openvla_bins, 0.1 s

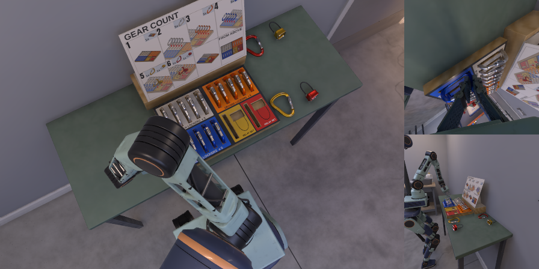R -101 19 1125, 46 -32 83, -43 -90 -11, 8. Base. Camera 1143, 0 -32 -95

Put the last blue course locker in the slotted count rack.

128 129 130 128 127 128 0 128 128 128
